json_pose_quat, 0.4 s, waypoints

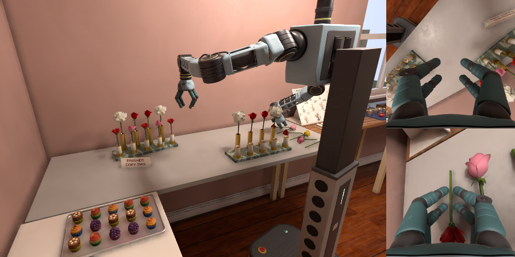R 464 -436 840, 13 -67 -73, -86 30 -42, 7, tips 19 -11 132, 19 12 131, -19 14 131, -19 -14 131. L 492 398 1135, 0 0 -100, 81 59 0, 35, tips 18 25 131, 19 -26 131, -19 -25 131, -19 26 131. Base. Camera -483 1040 1442, 77 -53 -35, -58 -81 -3
{"right": {"position": [0.464, -0.436, 0.840], "rotation": [0.128, 0.482, -0.795, 0.345], "gripper": 0.007, "thumb": [0.019, -0.011, 0.132], "index": [0.019, 0.012, 0.131], "middle": [-0.019, 0.014, 0.131], "ring": [-0.019, -0.014, 0.131]}, "left": {"position": [0.492, 0.398, 1.135], "rotation": [0.000, 0.454, 0.891, -0.001], "gripper": 0.035, "thumb": [0.018, 0.025, 0.131], "index": [0.019, -0.026, 0.131], "middle": [-0.019, -0.025, 0.131], "ring": [-0.019, 0.026, 0.131]}, "base": [0.000, 0.000, 0.000]}

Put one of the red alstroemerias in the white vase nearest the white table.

{"right": {"position": [0.468, -0.435, 0.833], "rotation": [0.126, 0.485, -0.794, 0.345], "gripper": 0.000, "thumb": [0.019, -0.004, 0.132], "index": [0.019, 0.004, 0.132], "middle": [-0.019, 0.007, 0.131], "ring": [-0.019, -0.007, 0.131]}, "left": {"position": [0.491, 0.398, 1.135], "rotation": [0.001, 0.454, 0.891, -0.001], "thumb": [0.018, 0.026, 0.131]}}
